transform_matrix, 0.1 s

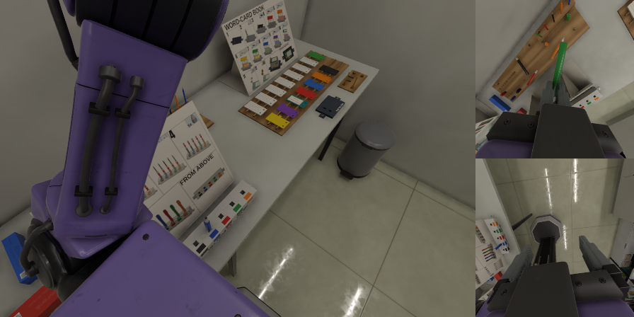R 380 -188 416, 0 0 -100, 0 -100 0, 94. L 377 506 316, 3 11 -99, 53 -84 -8, 11. Base. Head 36 54. Camera 109 43 673, 48 35 -81, 59 -81 0
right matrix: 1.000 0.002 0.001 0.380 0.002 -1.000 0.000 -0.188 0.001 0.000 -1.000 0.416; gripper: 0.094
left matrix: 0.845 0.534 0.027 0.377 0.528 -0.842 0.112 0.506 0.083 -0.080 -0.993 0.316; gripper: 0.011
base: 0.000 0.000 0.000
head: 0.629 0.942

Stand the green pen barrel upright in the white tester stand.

right matrix: 1.000 0.002 0.001 0.380 0.002 -1.000 0.001 -0.188 0.001 -0.001 -1.000 0.416
left matrix: 0.883 0.420 -0.209 0.397 0.449 -0.887 0.112 0.446 -0.138 -0.192 -0.972 0.354; gripper: 0.000
head: 0.626 0.941
